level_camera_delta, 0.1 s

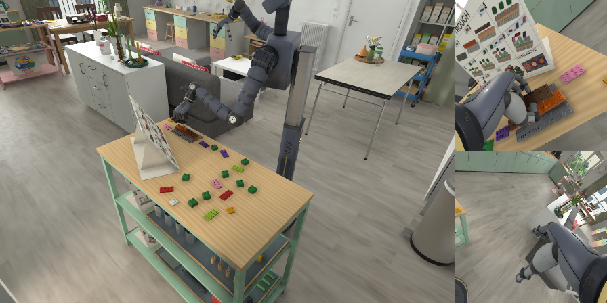R -21 429 1922, 0 100 0, -92 0 38, 96, tips 15 -12 123, 21 106 124, 4 106 125, -13 107 122, -28 104 102. L -260 819 1472, 0 100 0, 73 0 68, 16, tips 17 -25 108, 17 -66 108, 6 -45 63, -10 -43 56, -22 -42 51. Base. Camera 893, 1 57 82, 100 -3 0

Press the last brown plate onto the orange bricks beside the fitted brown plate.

R500500499 L499525513500494500485t500489495i502512494m500500501r500501500l500500500 B500500500
